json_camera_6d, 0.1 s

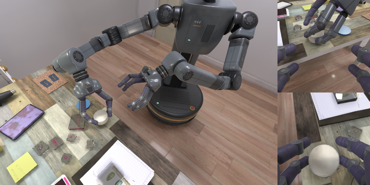R -167 106 630, 37 90 23, -81 43 -40, 47, tips 22 -33 176, 22 33 176, -22 38 177, -22 -38 177. L -52 17 670, -81 57 14, -40 -71 58, 108, tips 22 63 176, 22 -64 176, -22 -63 176, -22 63 176. Camera 609, 4 -64 -77
{"right": {"position": [-0.167, 0.106, 0.630], "rotation": [0.460, 0.041, -0.887, -0.808, 0.433, -0.399], "gripper": 0.047, "thumb": [0.022, -0.033, 0.176], "index": [0.022, 0.033, 0.176], "middle": [-0.022, 0.038, 0.177], "ring": [-0.022, -0.038, 0.177]}, "left": {"position": [-0.052, 0.017, 0.670], "rotation": [-0.430, -0.413, -0.803, -0.400, -0.710, 0.580], "gripper": 0.108, "thumb": [0.022, 0.063, 0.176], "index": [0.022, -0.064, 0.176], "middle": [-0.022, -0.063, 0.176], "ring": [-0.022, 0.063, 0.176]}}

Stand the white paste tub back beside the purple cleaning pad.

{"right": {"position": [-0.176, 0.090, 0.616], "rotation": [0.427, 0.066, -0.902, -0.842, 0.392, -0.370], "gripper": 0.047, "thumb": [0.022, -0.034, 0.176], "index": [0.022, 0.033, 0.176], "middle": [-0.022, 0.021, 0.173], "ring": [-0.022, -0.021, 0.173]}, "left": {"position": [-0.052, 0.016, 0.670], "rotation": [-0.429, -0.414, -0.803, -0.400, -0.710, 0.580], "gripper": 0.108, "thumb": [0.022, 0.063, 0.176], "index": [0.022, -0.064, 0.176], "middle": [-0.022, -0.063, 0.176], "ring": [-0.022, 0.063, 0.176]}}
